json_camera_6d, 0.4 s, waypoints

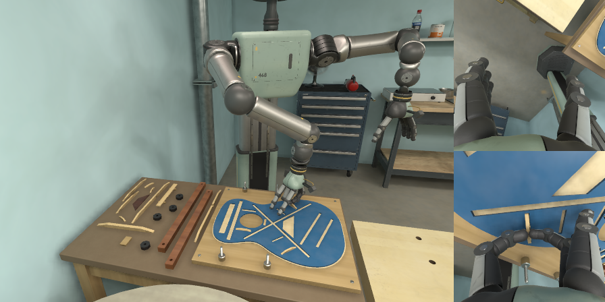R 259 214 1069, -8 92 38, -82 15 -55, 0, tips 0 -11 129, 23 87 141, 0 7 131, -23 84 143. L 656 -56 1050, 3 91 41, -98 10 -14, 126, tips 0 76 145, 23 -74 147, 0 -74 147, -23 -74 147. Base. Camera 670, -3 -91 -41
{"right": {"position": [0.259, 0.214, 1.069], "rotation": [0.560, 0.358, -0.747, -0.824, 0.150, -0.546], "gripper": 0.000, "thumb": [0.000, -0.011, 0.129], "index": [0.023, 0.087, 0.141], "middle": [0.000, 0.007, 0.131], "ring": [-0.023, 0.084, 0.143]}, "left": {"position": [0.656, -0.056, 1.050], "rotation": [0.174, 0.403, -0.898, -0.984, 0.102, -0.145], "gripper": 0.126, "thumb": [0.000, 0.076, 0.145], "index": [0.023, -0.074, 0.147], "middle": [0.000, -0.074, 0.147], "ring": [-0.023, -0.074, 0.147]}, "base": [0.000, 0.000, 0.000]}

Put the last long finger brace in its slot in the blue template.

{"right": {"position": [0.258, 0.216, 1.070], "rotation": [0.559, 0.321, -0.765, -0.827, 0.153, -0.541], "gripper": 0.000, "thumb": [0.000, -0.009, 0.127], "index": [0.023, 0.092, 0.137], "middle": [0.000, 0.003, 0.127], "ring": [-0.023, 0.083, 0.143]}, "left": {"position": [0.656, -0.057, 1.050], "rotation": [0.174, 0.403, -0.899, -0.984, 0.102, -0.144], "gripper": 0.126, "thumb": [0.000, 0.076, 0.145], "index": [0.023, -0.074, 0.147], "middle": [0.000, -0.074, 0.147], "ring": [-0.023, -0.074, 0.147]}, "base": [0.000, 0.000, 0.000]}
